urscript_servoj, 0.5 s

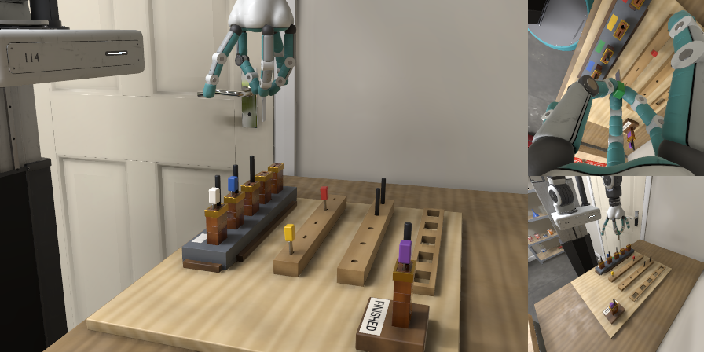R joints -24 13 126 4 41 35, 430 178 258, -2 4 -100, 97 -25 -3, 8, tips 0 -10 147, 90 -29 144, 9 11 147, -6 9 147, -90 -29 145. Torso joints 809. Base. Camera 853 -639 343, -44 86 -25, 89 46 -1
servoj([-0.4163, 0.2257, 2.2065, 0.0728, 0.7127, 0.6174])
rq_move(243)
set_thumb([0.000, -0.010, 0.147])
set_index([0.090, -0.029, 0.144])
set_middle([0.009, 0.011, 0.147])
set_ring([-0.006, 0.009, 0.147])
set_little([-0.090, -0.029, 0.145])
set_torso([0.809])
set_base([0.000, 0.000, 0.0000])

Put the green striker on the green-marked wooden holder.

servoj([-0.3682, 0.3916, 2.2807, 0.1134, 0.4852, 0.5188])
rq_move(255)
set_thumb([0.000, -0.001, 0.142])
set_index([0.089, -0.029, 0.145])
set_middle([0.003, 0.004, 0.142])
set_ring([-0.002, 0.003, 0.143])
